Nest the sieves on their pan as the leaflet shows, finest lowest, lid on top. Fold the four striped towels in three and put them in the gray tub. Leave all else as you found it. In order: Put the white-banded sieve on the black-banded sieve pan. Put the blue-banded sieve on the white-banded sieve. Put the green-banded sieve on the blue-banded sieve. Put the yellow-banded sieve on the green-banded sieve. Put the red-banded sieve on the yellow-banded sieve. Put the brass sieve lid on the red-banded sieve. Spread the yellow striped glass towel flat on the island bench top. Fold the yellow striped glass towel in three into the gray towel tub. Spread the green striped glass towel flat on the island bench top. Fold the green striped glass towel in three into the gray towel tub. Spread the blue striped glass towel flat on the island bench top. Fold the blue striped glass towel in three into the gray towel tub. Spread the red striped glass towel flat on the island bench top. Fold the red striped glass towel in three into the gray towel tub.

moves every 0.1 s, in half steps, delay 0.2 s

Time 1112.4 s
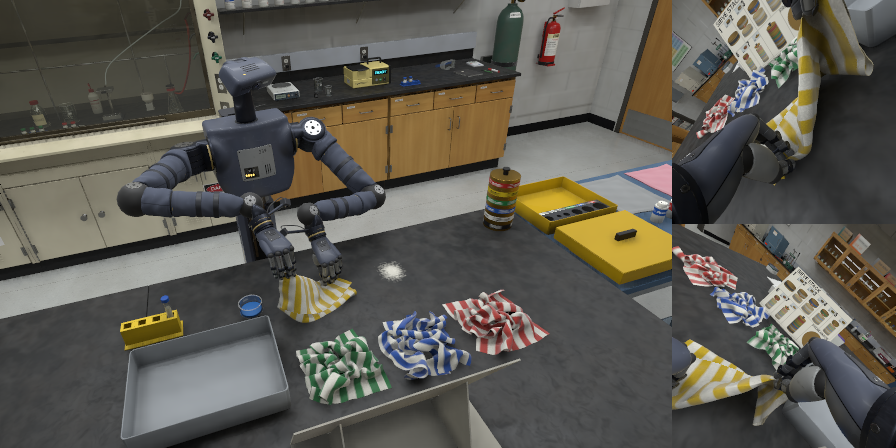C532 R458686492516597480560475424000t516541624i523553627m506550626r487547622l473549610e356633512 L482718521505599491451511586000t516465625i522450626m504451626r487453622l473451609e525687603

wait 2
Rt505541476i495473486m499488493 L504500502502502500500
R502500500t504536480i496475488m499490494 L512492503500506500500
Rt503533484i496477490m499491495 L522480504498512498500
R502498500500502502500t503530486i496479491 L530468504498516498500
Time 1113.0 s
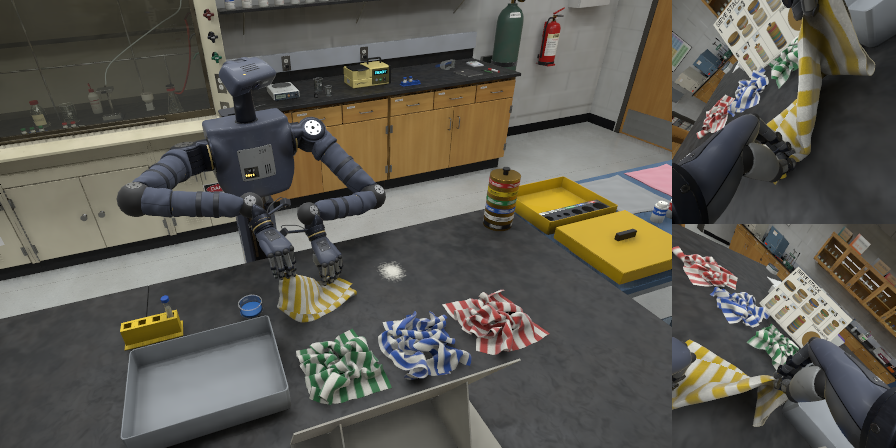C532 R458686492516597480560475424000t516541624i523553627m506550626r487547622l473549610e356633512 L482718521505599491451510587000t517464625i523450626m505451626r487453621l473451609e525687603

R502496500t503529487i497480491m500492496 L536462501498518500500
R502496498500504500500t503528488i497481492 L538460495496518500500
R500496498500506500500t503527488 L539462493494518500500
R500496498500506500500t503525489i497481492 L537464491494520500500
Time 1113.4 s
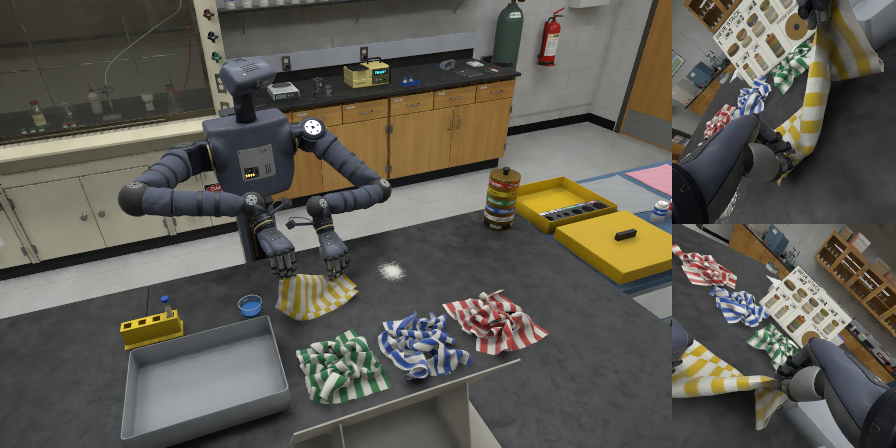C532 R459685492515597480560475424000t515541625i523553626m503550625r487547622l473549610e357632512 L488712522505599489461512591000t516463625i524449626m505452626r487453621l473451609e531682607

R500494498500506500500m501492496 L537462491496518498500
R500494498500506500500t502525489 L537462491496516498500
R500494498500508500500i493484493 L533462484494514500500e521468514
R502492498500510500500t501523490i492485494 L530462480496512500500
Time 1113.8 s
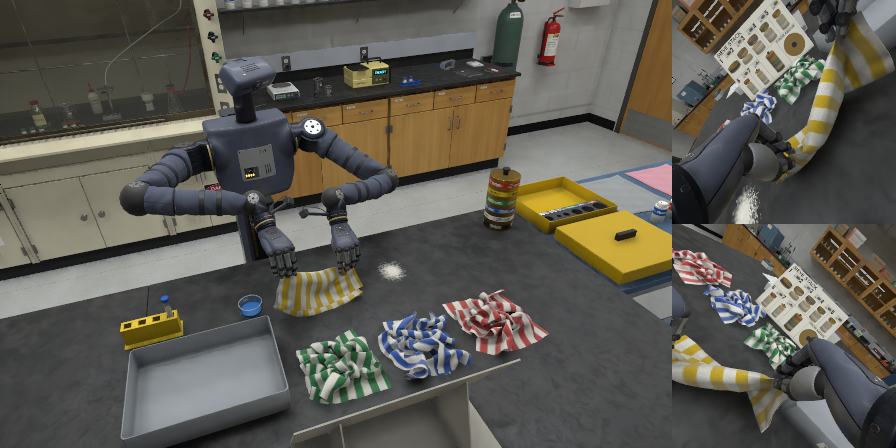C532 R459684492514597480556475421000t517542625i526552626m504550626r487547622l473549610e358632512 L496703520504599485474515595000t516463625i524449626m505452626r487453621l473451609e538676613

R502492496500510500500m501494497 L528460478496508500500i496513494
R502492496500510500500i498483493 L524458476494506500500
R500492496500510500500 L522458474494506500500
R500492498500510500500 L522458474496506500500
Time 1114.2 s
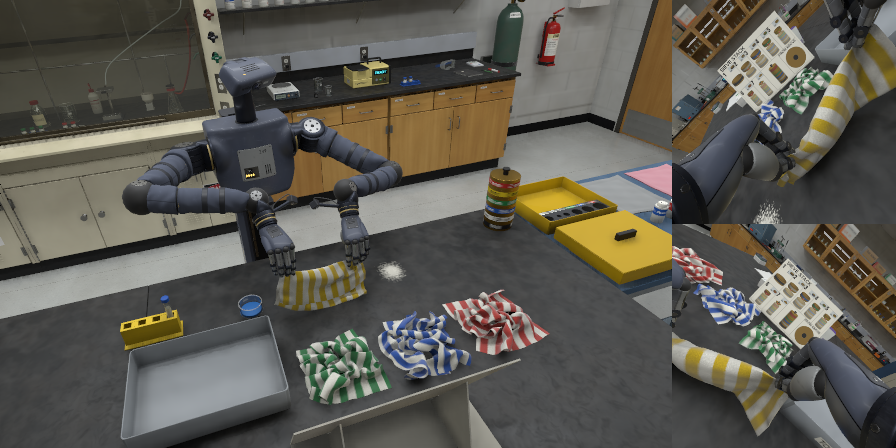C532 R459683491513597479551476417000t515543624i519553626m504549625r487547622l473549610e360631512 L503695515503598481483519597000t516463625i523449626m505452626r487453621l473451609e541670614

R500492498500508500500 L522462476496506500500i499515494
R502494496498508500500 L520464477496506500500
R502496496498508500500 L515472485496504500500
R500498498 L509482491i495513494
